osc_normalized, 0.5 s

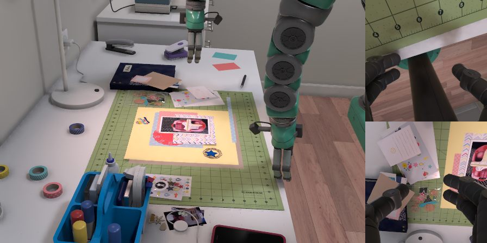R 639 -349 925, 1 -4 -100, -18 98 -4, 45, tips 0 -31 146, 12 30 146, -12 31 147. L 353 -3 775, -21 -19 -96, -22 -95 23, 67, tips 0 43 143, 12 -40 143, -12 -43 144. Camera 529 900 1377, 9 -87 -49, -99 -13 4

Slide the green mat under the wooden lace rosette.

[0.000, 0.000, 0.000, 0.000, 0.000, 0.000, 0.28, 0.000, 0.000, 0.000, 0.000, 0.000, 0.000, 0.000, 0.000, 0.000, 0.131, 0.071, -0.003, -0.008, -0.001, 0.002, -0.09, 0.000, 0.000, 0.000, 0.000, -0.011, 0.002, 0.000, 0.000, 0.000]
